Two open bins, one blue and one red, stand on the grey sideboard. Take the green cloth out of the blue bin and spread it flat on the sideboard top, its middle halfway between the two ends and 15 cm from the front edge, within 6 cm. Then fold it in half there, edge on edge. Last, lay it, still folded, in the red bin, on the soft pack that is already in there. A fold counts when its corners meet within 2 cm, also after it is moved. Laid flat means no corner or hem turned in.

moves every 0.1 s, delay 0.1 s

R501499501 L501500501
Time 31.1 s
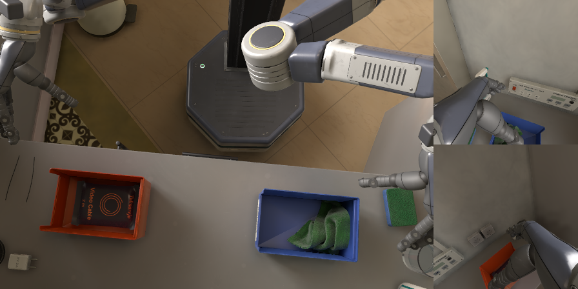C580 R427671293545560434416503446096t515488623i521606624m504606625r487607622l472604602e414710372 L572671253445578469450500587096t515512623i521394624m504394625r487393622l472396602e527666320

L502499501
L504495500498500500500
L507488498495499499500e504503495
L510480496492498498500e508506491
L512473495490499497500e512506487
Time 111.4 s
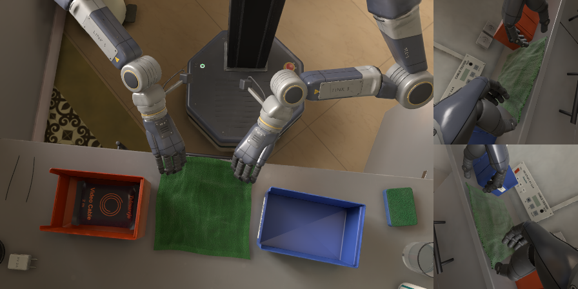C580 R473755290487593467554479419040t515519625i521574626m504575625r487575621l472577609e410700384 L522756285507593465568521570041t515481625i521425625m504425625r487425622l473423609e615727329

R497508495513505505500 L503508496512495494500
R498510497509504504500 L503510498508496495500
R500512500504502502500 L502512499
R500510501 L501510501
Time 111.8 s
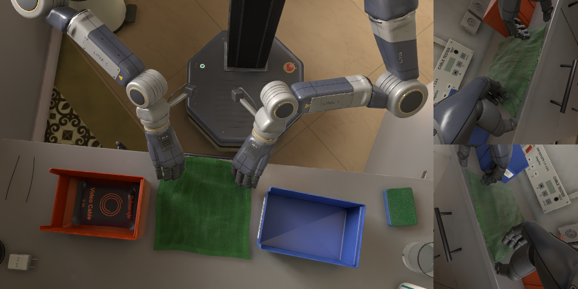C580 R471760288479597484549496413040t515519625i521574626m504575625r487575621l472577609e408698368 L523760283518596480564504577041t515481625i521425625m504425625r487425622l473423609e608726324

R501507502499500500500 L501507502
R500505503495499498500 L502505503496501503500
R499504504491497495500 L503504504492503506500
R498504506488496493500 L504505506489504509500e522506523
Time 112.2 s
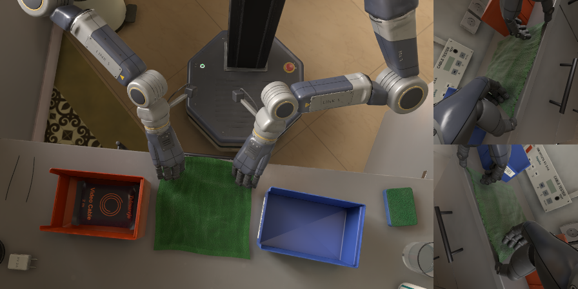C580 R471763289482596479550491414041t514519625i521574625m504575625r487575621l472577609e409701371 L523763284514596476565509576041t515481624i521425625m504425625r487425622l473423609e610728327

R498507507486496493500t501500500 L504507505488504510500
R497509506487496493500 L504509504489504509500
R496509503489497494500t505497501e511505530 L504510503491503508500
R497507500490497495500e505499518 L503511501492503507500t505506501
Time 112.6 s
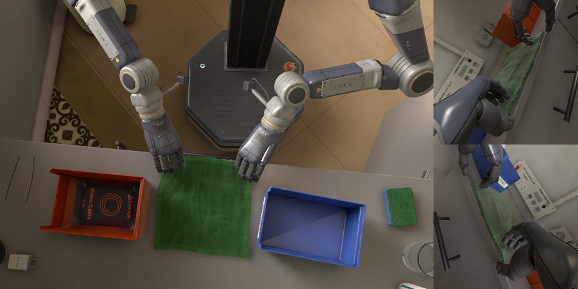C580 R471764291493592461552470420039t514520624i521574626m504575625r487575621l472577609e413705389 L524762287500591459566530568036t511476623i521425625m504425625r487425622l473423609e618730336

R500503503493497496500t500499500e500493510 L503512501494503506500t506508502
R501503505495498497500t499500500e497491504 L503512502496502505500t508509502
R501502506496499497500e496491501 L501507502496502504500t504505501
R500501507497499498500i500499500e496491500 L501502506497501503500t499499500
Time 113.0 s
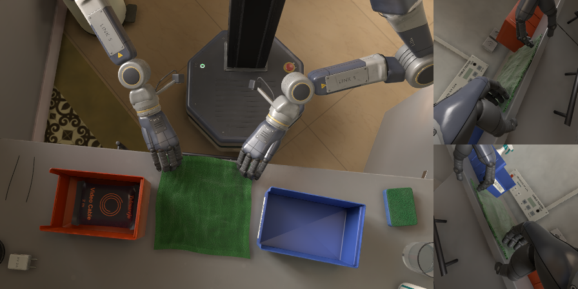C580 R471765292499587451553459426041t515519625i521576626m504575625r487575621l472577609e414703394 L524765287492587452566541563043t517483624i521425625m504425625r487425622l473423609e623730343

R500501507497499498500t500502500i500497500m500499500r500499500l500498500e496491498 L501501507497501503500m500502500r500502500
R502500506t500506500i500494500m500495500r500495500l500494500e496492496 L500500506498501502500t498494500i500505500m500505500r500505500l500504500
R503498504499499499500e496494495 L499499505r500505500
R503498502t500505500i500493500m500495500r500496500l500494500e494493492 L499499503t500495500i500505500m500505500r500505500
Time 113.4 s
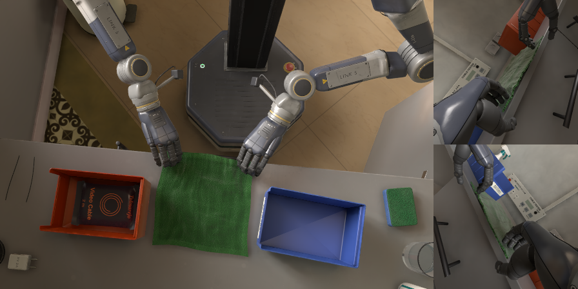C580 R471766295502586448553455428035t515523625i521574626m504572625r487572621l472573609e413699394 L524766289488585449565545561037t515479624i521425625m504429625r487429622l473425609e625730347

R503498500t500505499i500493499m500495500r500496500l500495500e493492489 L498499502t500495500i500505500m500505500r500505500l500504500
R503498500t500505500i500492499m500495500r500496500l500495500e494493488 L498498501t500496500i500505500m500505500r500505500l500504500
R502498499i500493500m500495500r500496500l501495500e494493488 L498498501t500496500i500505500m500505500r500505500l500504500
R502497499t500503500m500495500r500496500l501495500e494493488 L498498501t500495500i500506500m500506500r500505500l500505500
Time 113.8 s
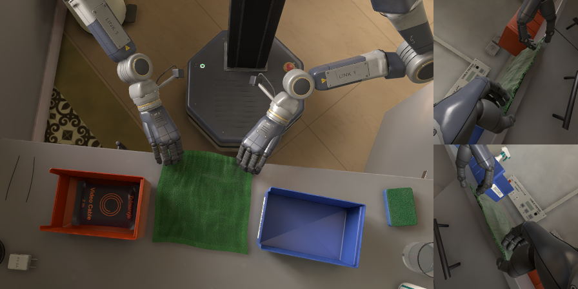C580 R472765295503586448553455428023t515529624i521568626m504566625r487567621l472566609e410696390 L523765290488585449565545561027t515474625i521430626m504434626r487435622l473430609e625730346

R502497500t500504500i500494500m500495500r500496500l500495500e495493488 L498498500t500495500i501506500m500506500r500505500l500505500
R502498500t500504500i500492499m500495500r500496500l500495500e496494489 L499498500t500495500i501506500m500506500r500506500l500505500
R503498499t500504500i500492499m500495500r500496500l500495500 L499498500t500495500i500506500m500506500r500506500l500506500
R503498499t500505500i500493499m500495500r500496500l500495500 L498498500t500495500i500507500m500506500r500506500l500506500
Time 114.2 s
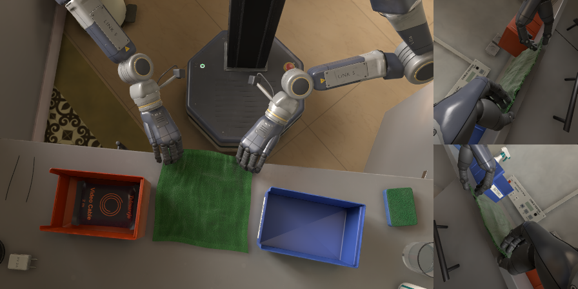C580 R473764294503586448553455428012t515533624i521561626m504559625r487562621l472560609e408693386 L522764289488585449565545561014t515468625i521436626m504441626r487442622l473436610e624731346

R503498500t499505500i500494500m500495500r500496500l500495500 L498498500t500495500i500507500m500506500r500506500l500506500
R502498500t499503500i500494500m500495500r500496500l500495500 Lt500495499i500507499m500507499r500506500l500506500
R502498500t500499500i500494500m500495500r500495500l500495500 L500499500t500500499i500508499m500507499r500506500l500506500
Ri500493499m500495500r500495500l500495500 Li500507499m501506499l500506500
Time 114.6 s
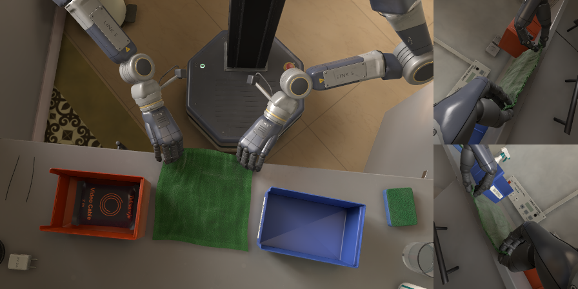C580 R474763294503586448553455428003t515536625i521555626m504553625r487557621l472553609e408693384 L522763289488585449565545561002t516463625i521444626m503449626r487450622l472444610e623731346

Ri500492498m500494499r500495500 Li500507499l500506500
Rt500506498i500496498m500499499r500493500 Li500506498
Rt500512497i500494498m501499499 Li500503499m500501499
Rt501516495i499493497m501499498 Lt500493499i499504499m500502499
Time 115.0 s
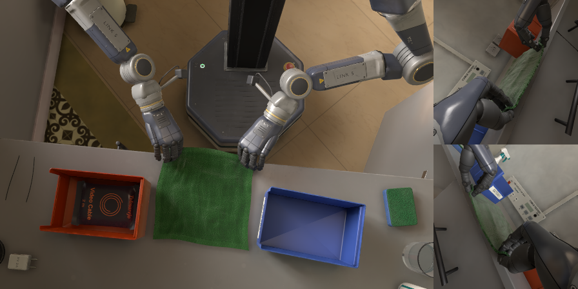C580 R474763294503585448553455428000t516535625i521551625m504549625r487549622l472549609e407693384 L521763289488585449565545561000t516466624i522449626m504452626r487453622l472451610e623731346

Rt501514496m500498499 Lt500488497i499506498m500503498
Rt500509497i499495498m500499499 Lt501486496i499508497m500504498
Lt501486496m500505498
R500497499499501501500 L500499500500500499500
R501494499499502503500 L500495499500500498500t501488496
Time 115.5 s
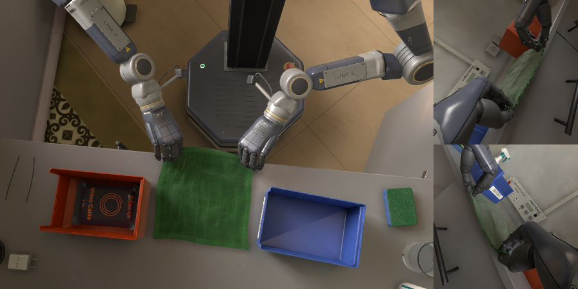C580 R474763294503586448553455428000t516537624i521552626m504550625r487547621l472549609e407693384 L521763289488585449565545561000t516464624i521449626m504452626r487453622l472451610e623731346

R501487497500504505500 L500489497501500496500t500492498i499506498m501503499
R502481496501507507500t500510497 L501482494502499494500
R502477491501508509500t500508498 L500476490503499492500t500493498
R501474486502508510500i500496499 L499473486503499490500
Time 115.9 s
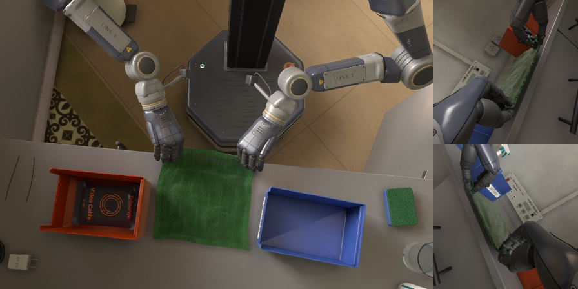C580 R474758292494585448551458425000t516537624i521552626m504550625r487547621l472549609e405687375 L522759287494587451567540562000t516464625i521448626m504453626r487453622l472451610e621731342

R500474480504507510500t500507498 L497474480503500489500t500492498m500503498
R499476474505505509500m500498500e505466446 L497476473502500489500t500491497
R498481469506502507500 L496480468503499490500t500490497i500507498
R498486466507500505500 L496484466504498492500t500489496i500508497m501504498
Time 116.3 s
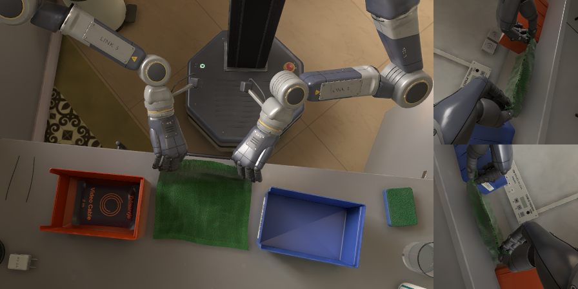C580 R473747284477586454549470418000t516537625i521552626m504550625r487547621l472549609e406676353 L521748279508589455572526564000t516464625i521449626m504453626r487453622l472451610e612728328

R498493466508498503500t500508498i499494498m500498499e517460465 L496491466504497494500t500487496
R498500467509497502500t500510497i499493498 L497499466504496496500t500485495i499508497
R498507470508497502500t500511496i499493497m500497498 L499508468504496497500t500484495m500504498
R498513473507498501500t501513496i500492497 L500514472503497498500
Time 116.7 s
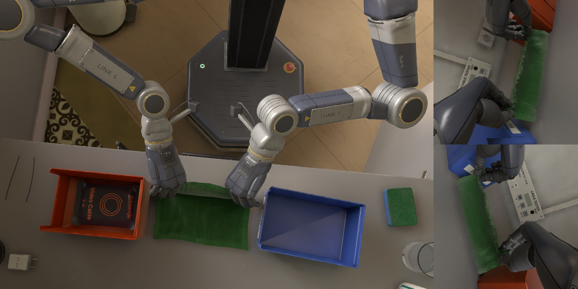C580 R472745269472589464553483417000t515537625i521552626m504550625r487547621l472549609e413659337 L519744264519591462572514568000t516465625i522451625m504453626r487453622l472451610e603720315

R498518479506499501500t501515495i500492497m501496499 L500519477503497499500e493495494
R498520483505500500500t501516495 L500521481502497500500i498508497e494497496
R498520487503501500500i499492497 L501521485501498500500
R499517491502501500500t500517495 L501519488501498500500
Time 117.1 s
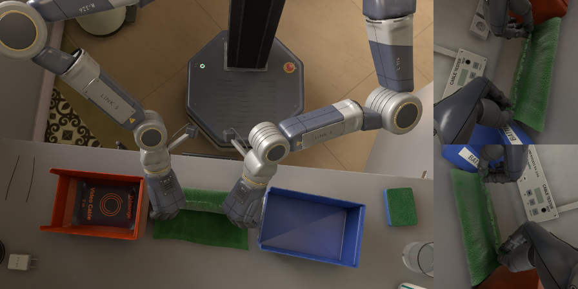C580 R471752258472592472555492417000t516537625i522550625m504548625r487547621l472549609e419657327 L518752254523592468569508572000t516465625i521450625m504453626r487453622l472451610e599717311

R500513494i498491497m500496498 L502514491
R500508496 L502509495500499500500
R500504499500501501500t500514495i499492497m500497498 L502505498
Rt500509497i500493498m500497499
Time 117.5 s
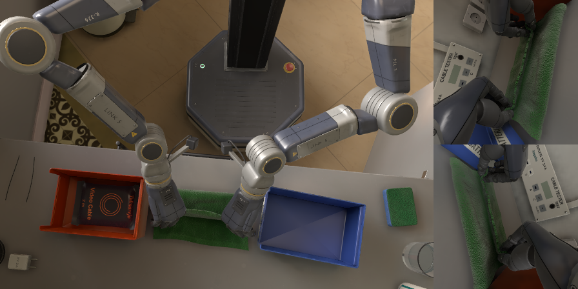C580 R471758255472593474554493416000t516538625i521551626m504549625r487547621l472549609e421661324 L518758249523592470568507573000t516465625i520450626m504453626r487453622l472451610e597718312

R500500501500500500500 L502500501500500500500
R500499501m500497499
Rt500511497
hold
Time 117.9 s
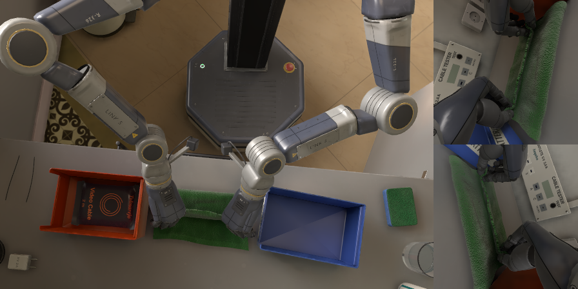C580 R471758255471592475553493416000t516537625i522551626m504548626r487547621l472549609e421662323 L518758249523592470568507573000t516465625i520450626m504453626r487453622l472451610e597718312

R500499500t500512496i499493497 L501500499
R500499498t500514496i498492497m500497499e505497495 L501500497
R500500495t500515495i498491497m501496498 L500499494
R500499492t500517495i499490497 L500499490
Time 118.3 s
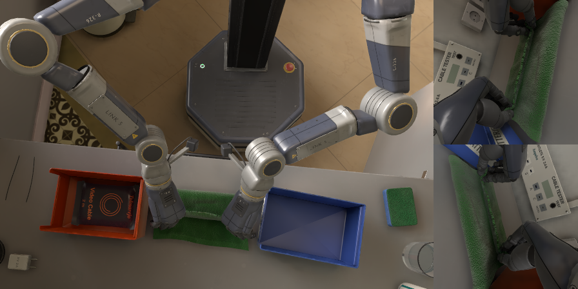C580 R471758254471592475553493416000t516537625i521551626m504548626r487547621l472549609e422661323 L518758248524592470568507573000t516465625i520450626m504453626r487453622l472451610e597718311

R499499492t501517494 L500499489
R499499492t500516495 L501499489
R500499494 L500499492
R500499497t500517494m500495498 L501499496
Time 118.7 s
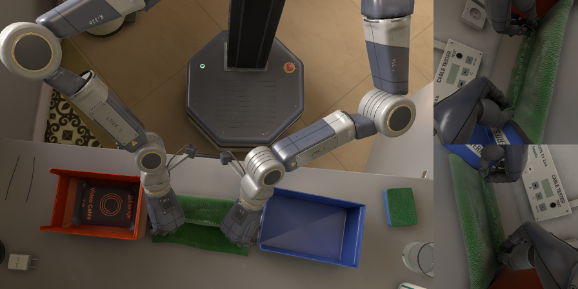C580 R470758250472593475553493416000t517538625i523551626m505549626r487547621l472549609e423660321 L518758243524592470568507573000t516465625i520450626m504453626r487453622l472451610e596716310

Rt500513495i498493497m500498498r500503500l500502500 L501499499t501488496i500506498m500500499r500498500l500497500
Rt499502497i499504500m499507499r499511501l499510501 Lt500497498i501493501m500491500r500493500l498489501
Rt498492499i499513500m500516500r500515501l499516501 Lt499506499i501487500m500480502r499484500l499484500
Rt499490499i499516500m500513500r500516501l501512500 Lt499509500i500485500m501486500r500487500l500483500
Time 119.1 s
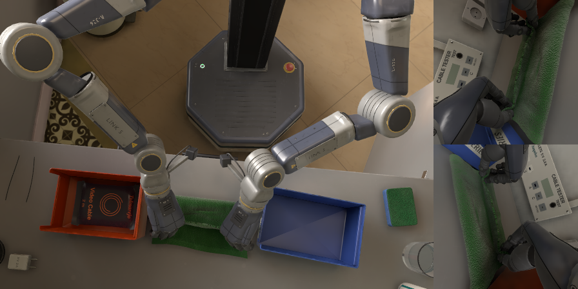C580 R470758249471592475553493416001t515536624i522552626m504552625r487554622l471556610e424660320 L517758242523592470568507573002t516464624i521447626m504448625r487448622l471444610e595716309

Rt500490500i499514498m500511500r501510499l501509499 Li500491498m501490499r501492499l501491499
Rt500495500i500506499m500505500l501506499 Li500494499r501494500l501496499
Rt500499500 Lt500501500m500498500
hold
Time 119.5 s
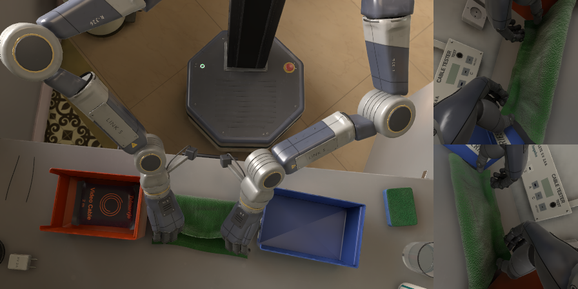C580 R470758249471592475553494416025t515527624i521567625m504566625r488567621l472568609e424660321 L518758242524592470568507573024t515473624i521435625m504434625r488435622l472432609e595716309

hold
hold
Re497507502
Re490517508
Re487525512
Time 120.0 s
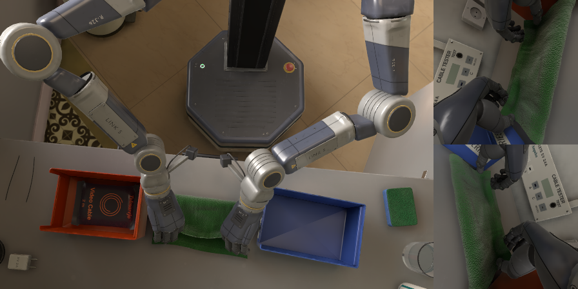C580 R470758249471592475553494416024t515527624i521567625m504566625r488567621l472569609e423661321 L517758242524592470568507573024t515473624i521434625m504434625r488433622l472431609e595716309

Re487529513 Le500498499
Re489532514
R500499500e491532514
Re493535515
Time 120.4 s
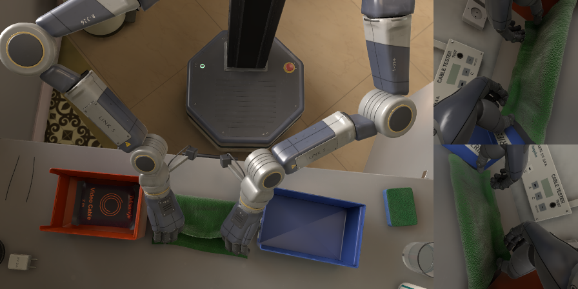C580 R470758249471592475553494416024t515527624i521567625m504566625r488567621l472569609e417673327 L518758242524592470568507573024t515473624i521434625m504434625r488433622l472431609e595715309

Re495537516
Re499539516
Re502540516
Re505539516
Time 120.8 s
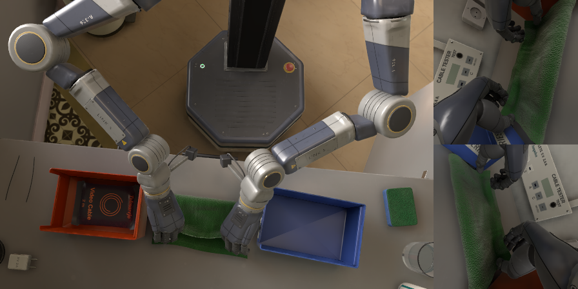C580 R470758249472593475553493416024t515527624i521567625m504566625r488567621l472569609e415689334 L517758242524592470568507573024t515473624i521434625m504434625r488433622l472431609e595716309

Re509540515
Re512537514
R500500501
R500500500e504507501 L501500500
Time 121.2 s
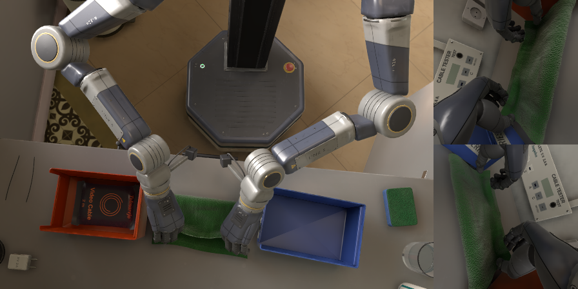C580 R470758249472593475553493416024t515527624i521567625m504566625r488567621l472569609e418706342 L517758242524592470568507573024t515473624i521434625m504434625r488433622l472431609e595716309

R501500496 L500500496
R502499492500499499500 L499499492500501500500
R501498488 L498499488501502501500
R501498485501499500500 L498499486
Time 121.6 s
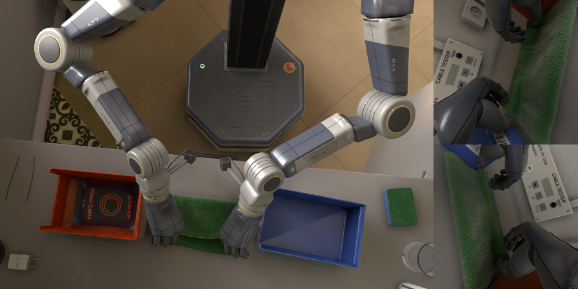C580 R470758246472593475554493416024t515527624i521567625m504566625r488567621l472569609e419707341 L517758240523593470568506573024t515473624i521434625m504434625r488433622l472431609e594715309

R501498485501498500500 L497497485500501501500
R501495486500498499500 L498495487500502501500
R502489492499497498500 L499489492500503502500
R502481498499496498500 L499481498500504502500
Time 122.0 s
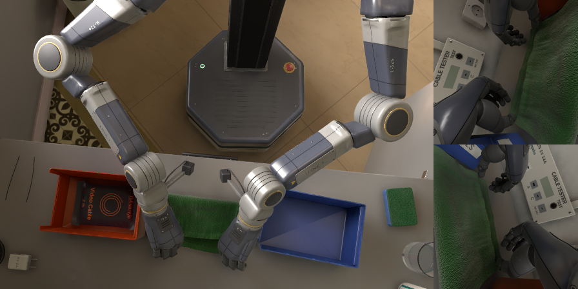C580 R470757240474593475556493418024t515527624i521567625m504566625r488567621l472569609e421704336 L516757233521593471570506571024t515473624i521434625m504434625r488433622l472431609e592712306

R502475502499496498500 L500475502500505503500
R502473504500496498500e492482500 L501474504500504503500e509491496
R502478504500496498500 L501478504500503502500
R501486503500497498500 L500485503500503501500
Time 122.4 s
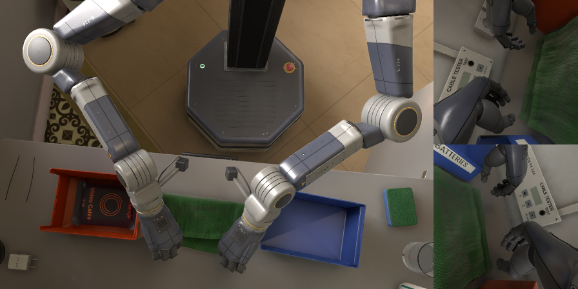C580 R471747240479594473561491421024t515527624i521567625m504566625r488567621l472569609e418698335 L515747234516594469574510566024t515473624i521434625m504434625r488433622l472431609e595709305

R501493502 L501493502
hold
hold
hold
Rt500491500i500509500m500509500r500509500l500509500 L500500501501499501500t500508500i500492500m500492500r500491500l500491500
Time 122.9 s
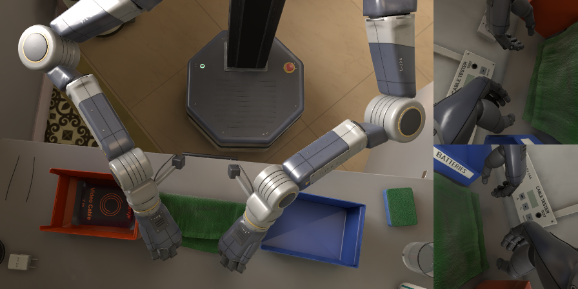C580 R471744240481594472562490422024t515527624i521567625m504566625r488567621l472569609e417696336 L515745234515594469575510565024t515473624i521434625m504434625r488433622l472431609e596708304

R501500502501501500500t500483500i500517500m500518500r500512501l500516500 L500500502t500517500i500484500m500483500r500486500l500483500
R502502502502502499500t500476500i500523500m500524500r500518501l500518500 L500501503502498501500t500523500i500477500m500477500r500479500l499479499
R503502503503503498500t500477501i500525500m500520501r500524500l500522495 L500502503503497502500t500524500i500475500m500475500r500475500l500479496
R503502503503503497500t501480500i500522499m500522500r500522500l500518493 L499503503504497502500t501521499i500480499m500477499r500475500l501482493
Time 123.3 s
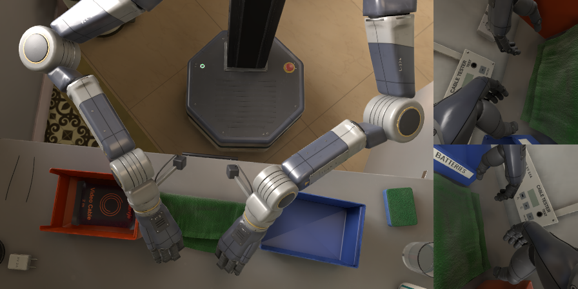C580 R472745241481595475561491421066t515507625i521588626m504588626r488584622l472589609e417696336 L514745235514595472574509567065t515492625i521413626m504413626r488414622l471411609e595708304

R502503503503503497500t500485498r500515499l500510495 L500503503504497502500t500516498i500489499m500485499r500484499
R502503503504503497500m500509499r500509499l500506497 L500502503504497502500i500495500
R502503503504503497500 L499502504504497502500i500496499l499496498
R502503503503503498500r500503500 L499503504504497502500t500501500
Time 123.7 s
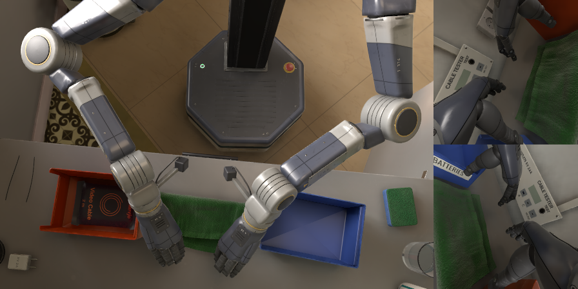C580 R472747242485597481557493418096t515489623i521606624m504606625r488605622l473602604e418697335 L514747236512597478570507571096t515511623i521396625m504394625r488394622l473399604e594708304

R503503503503503498500 L499503504504497502500
R503502503504503497500 L499503504504497502500
R503502504504503497500 L500503504504497502500
R503503503503503497500 L500503503504497502500
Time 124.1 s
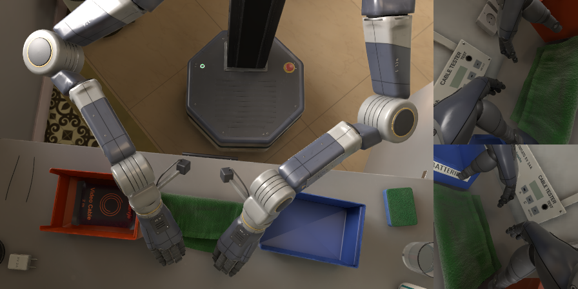C580 R473748243488598487552495415096t515488623i521606624m504606625r488607622l472604603e418698334 L513749238510598485567505574096t515512623i521394624m504394625r488394621l472396602e593709305

R502503503503503497500 L499502503503497502500
R502503503504503498500 L499503504503497502500
R502503503504503498500 L500503504504497502500
R502502503503504497500 L500503504504497503500
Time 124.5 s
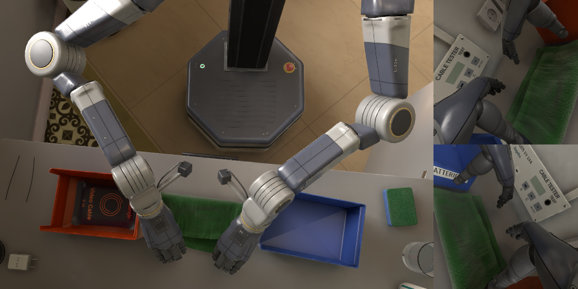C580 R474750244491599493548498413096t515488623i521606624m504606625r488607622l472604603e419699334 L512750239508599491563502577096t515512623i521394624m504394625r488394621l472396602e592710305

R503502503503504497500 L499503503504497503500
R503503504503503497500 L499503503504497502500
R503503503504503497500 L499502504504497502500
R502503503504503498500 L500502504504497502500
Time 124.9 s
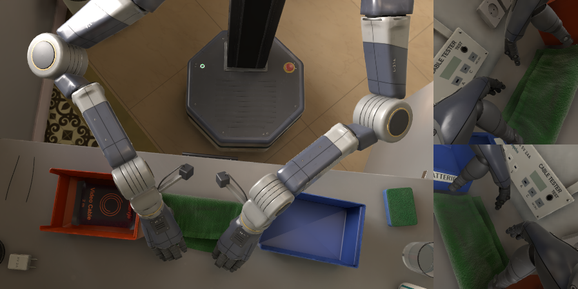C580 R475752246496600498544500410096t515488623i521606624m504606625r488607622l472604603e420700334 L511752240504600498560499580096t515512623i521394624m504394625r488394621l472396602e591710305

R502503503503503498500e501498496 L500503503504497502500
R502503503503503497500 L500503503504497502500
R502503503504503497500 L499503504504497502500
R503503503504503498500 L499503504504497502500
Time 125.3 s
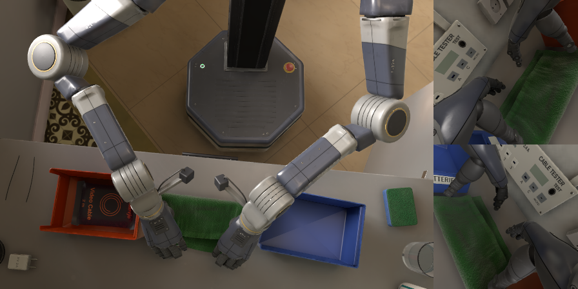C580 R476753247500600504539504408096t515488623i521606624m504606625r488607622l472604603e420700333 L511753241501600504556496583096t515512623i521394624m504394625r488394621l472396602e590711305

R503503503503503498500 L499503504503497502500
R502505503502502498500 L500505503503497502500
R501507503502501498500 L500507502
R501508502501501499500 L501509502501499501500
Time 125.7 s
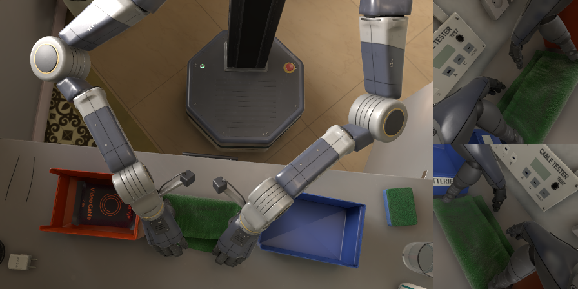C580 R476756248503600509536507407096t515488623i521606624m504606625r488607622l472604603e421701332 L510756243498600509552493585096t515512623i521394624m504394625r488394621l472396602e589712306

R501509501 L501510502e500500500
R501510501 L501510501
R501510501 L501508500
R501507501 L501507501
